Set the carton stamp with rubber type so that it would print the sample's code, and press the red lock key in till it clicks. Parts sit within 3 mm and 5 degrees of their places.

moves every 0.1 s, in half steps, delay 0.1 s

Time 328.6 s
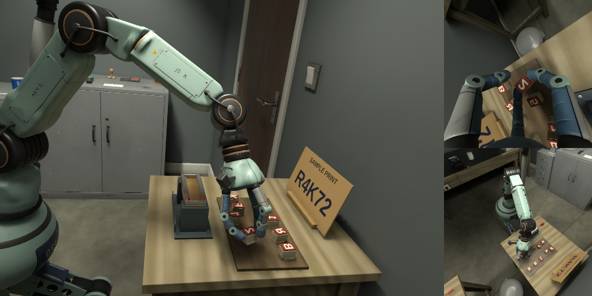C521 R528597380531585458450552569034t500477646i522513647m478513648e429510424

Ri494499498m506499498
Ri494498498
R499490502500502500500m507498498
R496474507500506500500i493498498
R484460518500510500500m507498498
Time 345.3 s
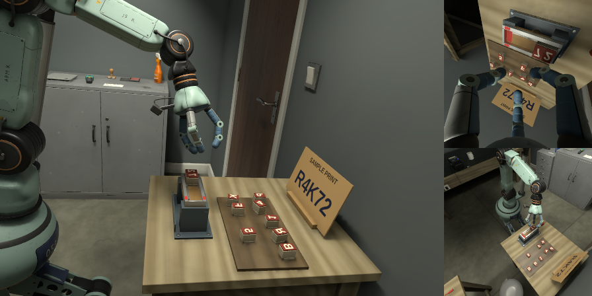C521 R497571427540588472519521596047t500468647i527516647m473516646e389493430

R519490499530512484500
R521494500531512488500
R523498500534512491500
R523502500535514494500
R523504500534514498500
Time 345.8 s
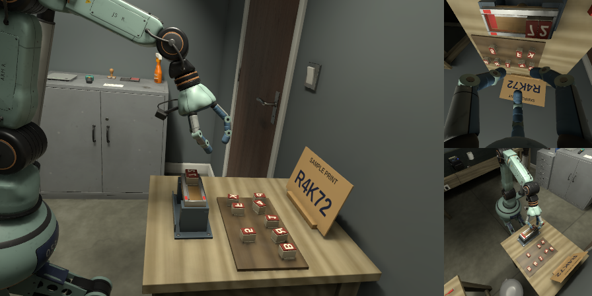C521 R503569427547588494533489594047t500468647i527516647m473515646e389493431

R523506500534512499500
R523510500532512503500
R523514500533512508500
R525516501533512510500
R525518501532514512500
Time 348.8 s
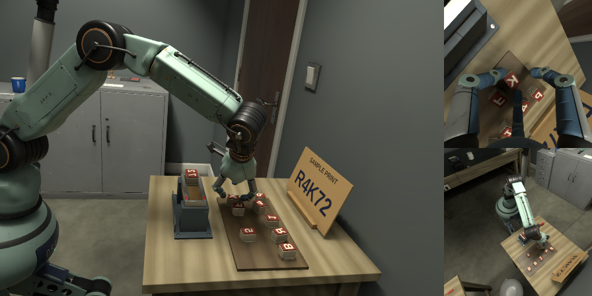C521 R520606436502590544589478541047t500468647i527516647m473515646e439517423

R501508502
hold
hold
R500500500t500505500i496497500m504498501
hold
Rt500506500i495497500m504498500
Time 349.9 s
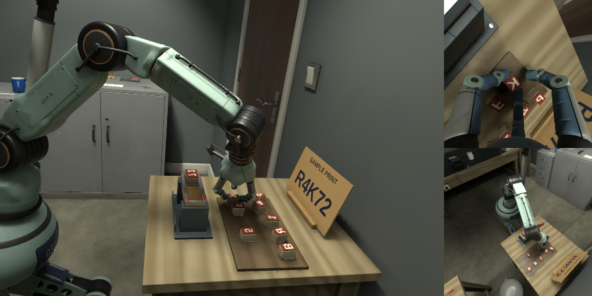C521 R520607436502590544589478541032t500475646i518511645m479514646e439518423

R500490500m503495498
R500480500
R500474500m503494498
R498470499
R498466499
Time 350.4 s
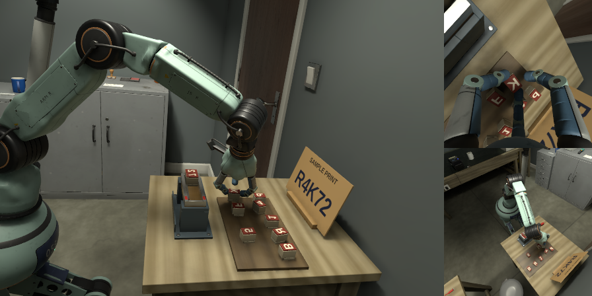C521 R520601436502590544589478541031t500475646i517510645m479514646e438516423

R500470500
R500478500
hold
R500496500
hold
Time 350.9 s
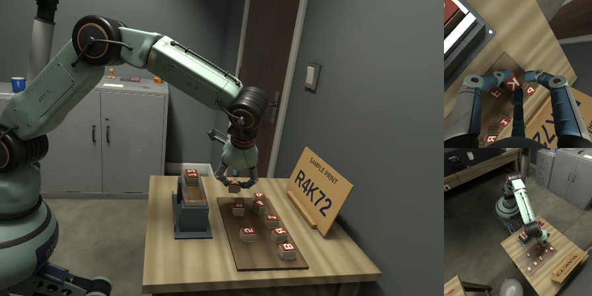C521 R520596436502590544589478541031t500475646i517510645m479514646e437515423

hold
R498492499500510500500
R496482499500522500500t500504499m503493498
R494480498500530500500
R494482498500534500500
R492484498500536500500
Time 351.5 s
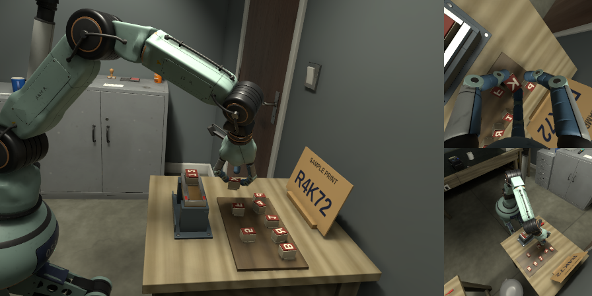C521 R520593436510590543594478525031t500475646i517510645m478513646e431510424

R490484497500538500500
R489486495500538500500
R489486495500536500500
R487486494500536500500
R487488494500538500500
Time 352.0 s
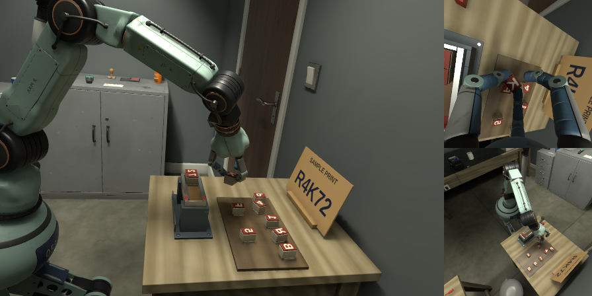C521 R517589434524590537597478490031t500475647i517510645m478512646e420504426

R485488494500538500500
R485488494500536500500
R486488492500536500500
R484490491498538499500
R484490491498536499500
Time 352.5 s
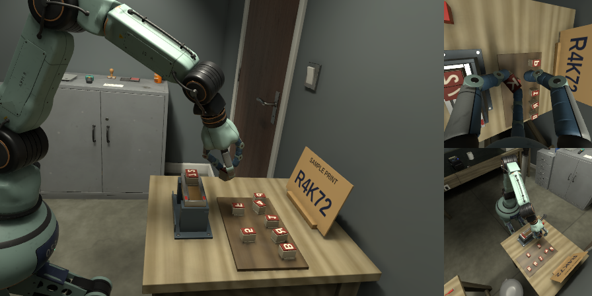C521 R514586432536589527587478456031t500475647i517510645m478512646e409499429

R483490493500536500500
R483492493499538502500
R482492491499538502500
R482492491500536500500
R482492491500538500500
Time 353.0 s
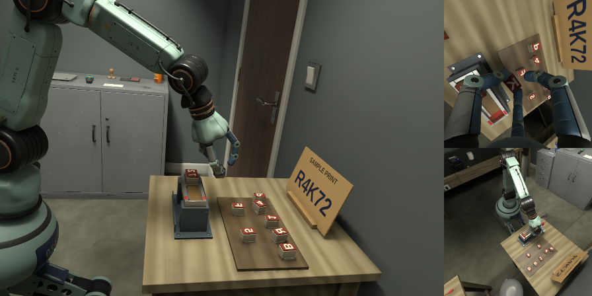C521 R509583429543590512567478429031t500475647i517510645m478512646e400496430

R482494491500538500500
R484496491500538500500
R482494491500538500500
R482494491500538500500
R482496491500538500500
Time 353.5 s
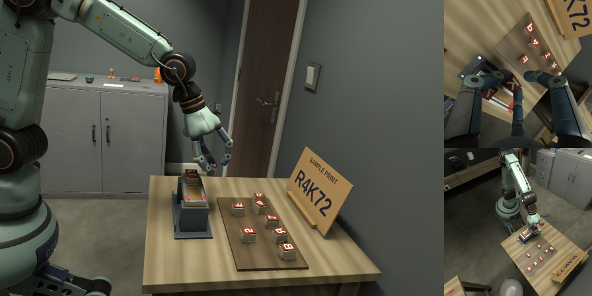C521 R504581426544589497538478410031t500475647i517510645m478512646e394494431

R484496489500538500500
R486498490500538500500
R484498491500538500500
R483498493500538500500
R486498492500538500500m503495499
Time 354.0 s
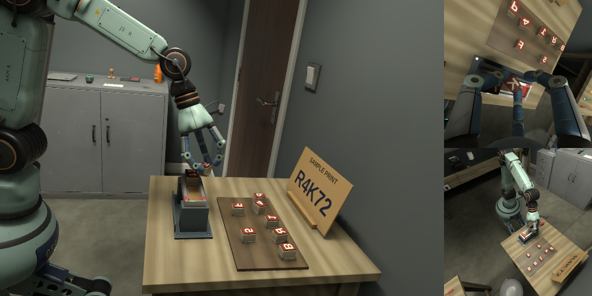C521 R499581423541589481504478403031t500475647i517510645m478512646e392494431

R488498492499538502500
R488500492499538502500
R487500494500538500500
R487502494500538500500
R489502495500538500500
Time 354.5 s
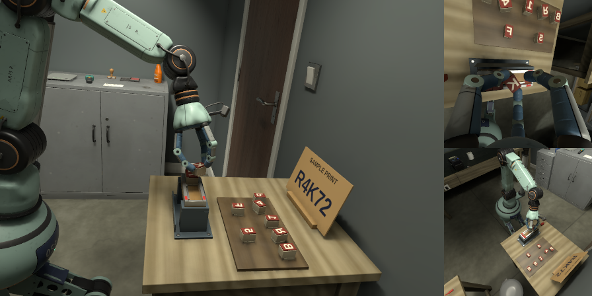C521 R495581421531590468469478407032t500475646i517510645m477513647e395494431

R492502493500538500500
R492502493500538500500
R493504496500536500500
R495504496498536499500
R495506496498536499500
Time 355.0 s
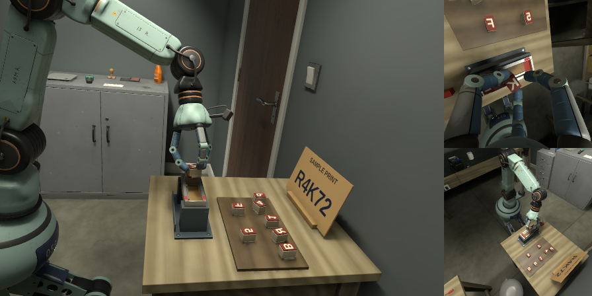C521 R493581419518590460439478424032t500475646i517510645m477513647e401496432

R497506497500530500500
R496508499502524501500
hold
R500502500500504500500
hold
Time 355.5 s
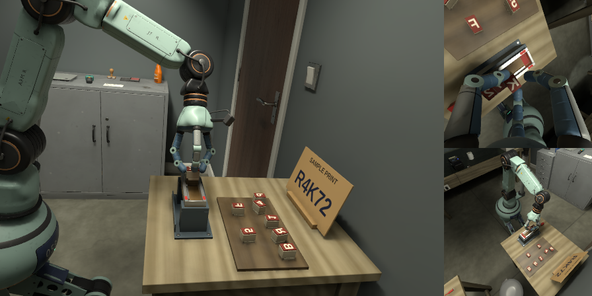C521 R492583419509590457424478439032t500475646i517510645m477513647e405497433

hold
R501506498
R502512499500498500500
R502516499
R502518501500498500500
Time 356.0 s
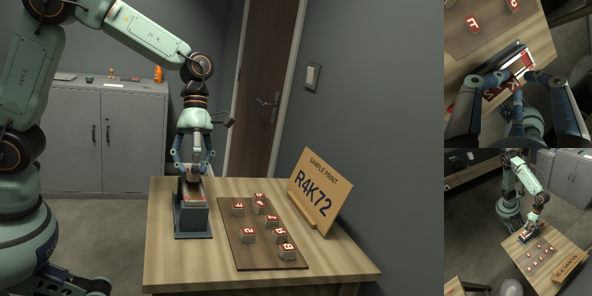C521 R492585418509590457424478438032t500475646i517510645m477513647e406497433

R499516502500498500500
R499512502m505495498
R504508501
R506506502
R501506502
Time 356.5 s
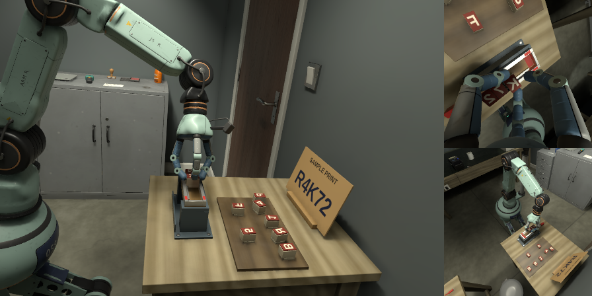C521 R493588419510590457425478438031t500475646i517510645m477513647e407498433

R499508502
R499508502
R499508504
hold
R499502504
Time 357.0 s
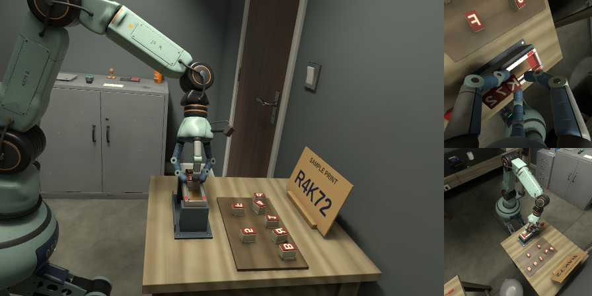C521 R492590419510590457425478438031t500475646i517510645m478513647e408498433

hold
hold
hold
Rt500502500m502497499
Rt500501500m501500500
Rt500498500i502501500m498501500
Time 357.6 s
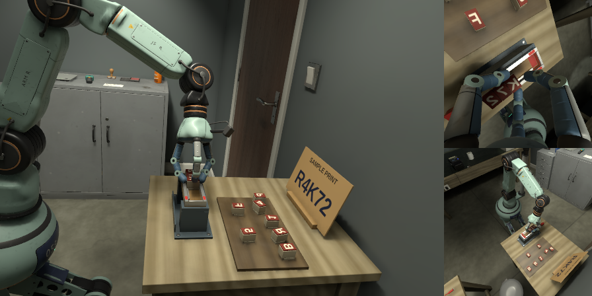C521 R492590420510590457425478438032t500475647i517510645m477513647e408498433

Rt500496499i504502500m496502500
Rt500491500i509505501m492504500
Ri509505501m494503499
Ri508504501
Rt500499500i505503501m499500500
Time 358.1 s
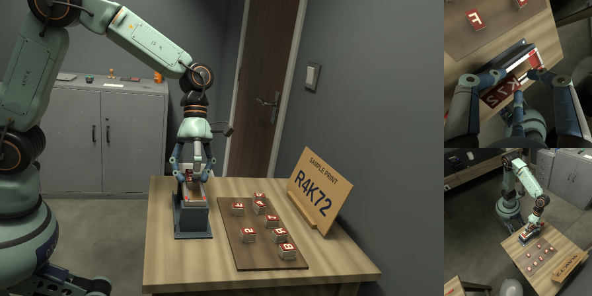C521 R492590420510590457425478438048t500467647i525515646m471517647e408498433

hold
hold
R502482501501500498500
R506462502500500492500
R512456501503500484500
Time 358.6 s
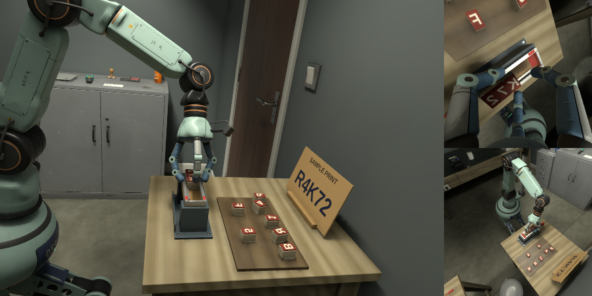C521 R493588420511590457425479438052t500466647i529517646m470517647e406497433

R520460502507500477500t500501500m501499500
R535468502512500472500t500504499i495497499m506497498
R545476503517500470500t500503500i497498500m503498500
R553486505521500471500t500503499i496497499m504498499
R558496507525500472500t500499500i501500500m499500500
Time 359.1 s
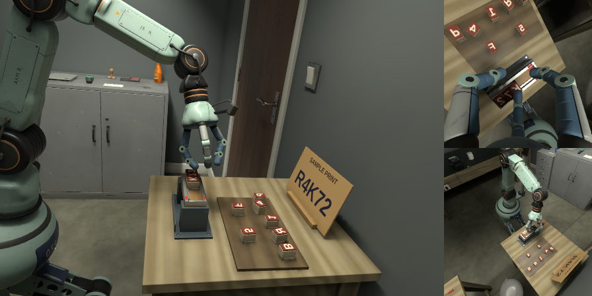C521 R502579421532589467422505437045t500469646i526515646m474515646e400496432

R562508508528500477500t500501500i501500500m500500501
R564514508531498480500t500500501i501501501m499500501
R562520508534498485500
R559526505534498489500
R555532506535498494500
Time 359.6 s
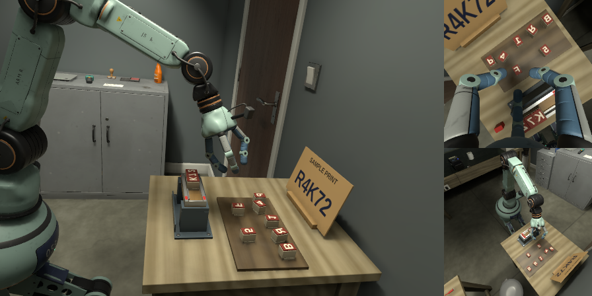C521 R520582424548587492426536443045t500470647i527515647m473515647e409498430

R550534506537498496500
R544536505535498500500
R534536504532498503500
R524532505526498505500
R515528505519498506500
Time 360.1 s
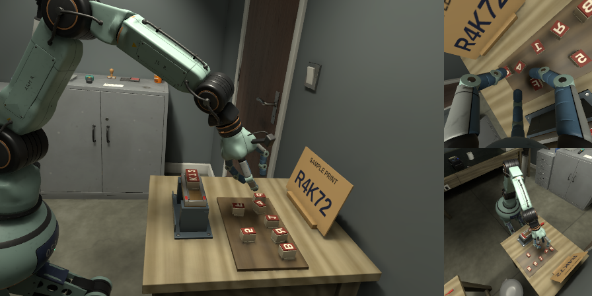C521 R532591425548586519426551457045t500470647i526515647m473515647e423505426

R508518502
R502506501504500501500
hold
hold
hold
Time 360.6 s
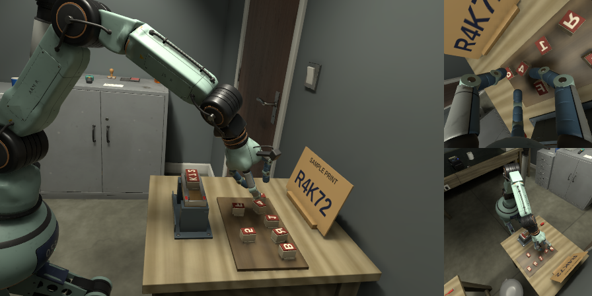C521 R533594426546585525425552460045t500470647i526515647m473515647e425507425

hold
R509512505
R516524509
R520534510500498500500
R521538508
R517538507
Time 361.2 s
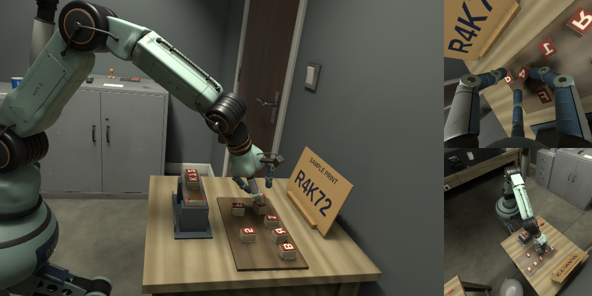C521 R537601428546585526425552459045t500470647i526515647m473515647e431510425

R514532508
R508524507
R505516504
R504510501
R502504501
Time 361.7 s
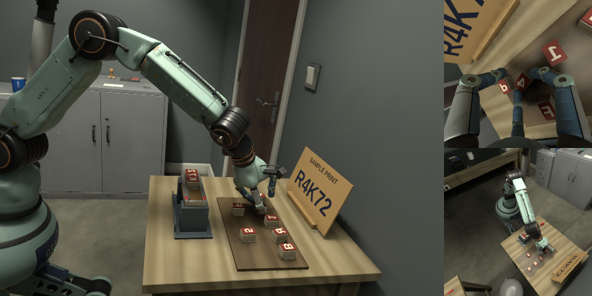C521 R539607429546585526425552459045t500470647i526515647m473515647e434513425

hold
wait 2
Rt500506500i495497500m505497500
hold
Rt500506500i495497500m505497500
Rt500503499i497498499m504498499
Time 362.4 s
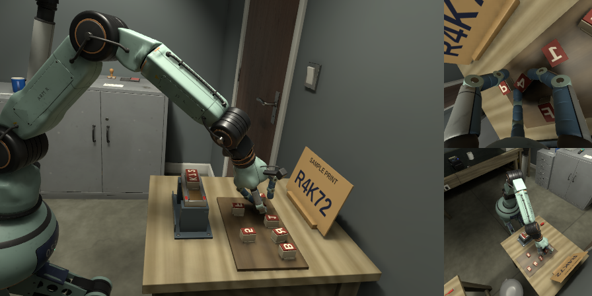C521 R539607429546585526425552459036t500475647i523513647m477512647e434513425

Rt500504498i494497497m506497497
R500494500t500501500i497499499m503500499
R500488500t500499501
R500482500i497500500m503501500
R500476500t500499500i496500500m504500500
